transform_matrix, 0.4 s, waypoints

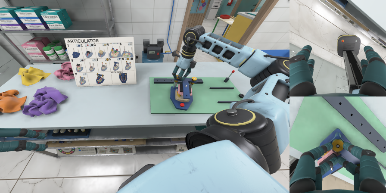R 396 -473 129, 0 0 -100, 9 -100 0, 19, tips 18 -17 130, 19 18 131, -19 5 127, -19 -5 126. L 350 216 214, 0 0 -100, 0 -100 0, 112, tips 19 66 131, 19 -66 131, -19 -66 131, -19 66 131. Base. Head -33 50. Camera 117 -43 513, 54 -35 -76, -55 -84 0
right matrix: 0.996 0.086 -0.003 0.396 0.086 -0.996 -0.001 -0.473 -0.003 0.000 -1.000 0.129; gripper: 0.019; thumb: 0.018 -0.017 0.130; index: 0.019 0.018 0.131; middle: -0.019 0.005 0.127; ring: -0.019 -0.005 0.126
left matrix: 1.000 0.001 -0.002 0.350 0.001 -1.000 0.000 0.216 -0.002 0.000 -1.000 0.214; gripper: 0.112; thumb: 0.019 0.066 0.131; index: 0.019 -0.066 0.131; middle: -0.019 -0.066 0.131; ring: -0.019 0.066 0.131
base: 0.000 0.000 0.000
head: -0.580 0.868

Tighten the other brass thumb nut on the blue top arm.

right matrix: 0.712 -0.703 -0.004 0.402 -0.703 -0.712 0.002 -0.458 -0.004 0.001 -1.000 0.129; gripper: 0.005; thumb: 0.018 0.005 0.120; index: 0.019 -0.016 0.112; middle: -0.019 -0.014 0.115; ring: -0.019 0.014 0.115
left matrix: 1.000 0.001 -0.003 0.350 0.001 -1.000 -0.001 0.216 -0.003 0.001 -1.000 0.214
